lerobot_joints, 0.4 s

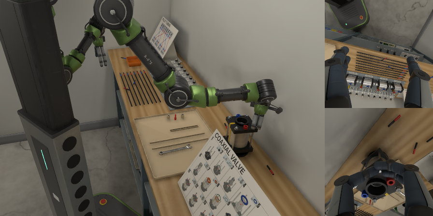R joints 48 28 68 36 -78 115, 520 -612 1029, 0 1 -100, -97 -26 0, 0, tips 0 -8 129, 12 0 126, -12 13 131. L joints 7 -6 131 -34 -99 -135, 414 319 1136, 0 0 -100, 42 91 0, 126, tips 0 75 145, 12 -74 147, -12 -74 147. Torso joints 830. Base. Camera -518 -900 1780, 65 52 -55, 63 -78 1
{"right_j1.pos": 47.9, "right_j2.pos": 27.6, "right_j3.pos": 68.2, "right_j4.pos": 36.0, "right_j5.pos": -77.9, "right_j6.pos": 115.2, "right_grip.pos": 0, "right_thumb_x.pos": 0.0, "right_thumb_y.pos": -7.6, "right_thumb_z.pos": 128.6, "right_index_x.pos": 11.5, "right_index_y.pos": -0.1, "right_index_z.pos": 126.4, "right_middle_x.pos": -11.5, "right_middle_y.pos": 13.2, "right_middle_z.pos": 131.4, "left_j1.pos": 6.7, "left_j2.pos": -5.6, "left_j3.pos": 130.6, "left_j4.pos": -33.6, "left_j5.pos": -99.1, "left_j6.pos": -134.9, "left_grip.pos": 100, "left_thumb_x.pos": 0.0, "left_thumb_y.pos": 75.2, "left_thumb_z.pos": 145.4, "left_index_x.pos": 11.5, "left_index_y.pos": -74.1, "left_index_z.pos": 146.5, "left_middle_x.pos": -11.5, "left_middle_y.pos": -74.1, "left_middle_z.pos": 146.5, "t1.pos": 829.7, "forward.pos": 0.0, "left.pos": 0.0, "turn_left.pos": 0.0}

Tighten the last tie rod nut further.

{"right_j1.pos": 47.8, "right_j2.pos": 26.9, "right_j3.pos": 69.3, "right_j4.pos": 35.0, "right_j5.pos": -76.2, "right_j6.pos": 118.3, "right_grip.pos": 0, "right_thumb_x.pos": 0.0, "right_thumb_y.pos": 6.4, "right_thumb_z.pos": 119.1, "right_index_x.pos": 11.5, "right_index_y.pos": -4.5, "right_index_z.pos": 122.8, "right_middle_x.pos": -11.5, "right_middle_y.pos": -3.8, "right_middle_z.pos": 120.9, "left_j1.pos": 6.7, "left_j2.pos": -5.6, "left_j3.pos": 130.6, "left_j4.pos": -33.6, "left_j5.pos": -99.2, "left_j6.pos": -134.9, "left_grip.pos": 100, "left_thumb_x.pos": 0.0, "left_thumb_y.pos": 75.2, "left_thumb_z.pos": 145.4, "left_index_x.pos": 11.5, "left_index_y.pos": -74.1, "left_index_z.pos": 146.5, "left_middle_x.pos": -11.5, "left_middle_y.pos": -74.1, "left_middle_z.pos": 146.5, "t1.pos": 829.6, "forward.pos": -0.1, "left.pos": -0.1, "turn_left.pos": 0.0}
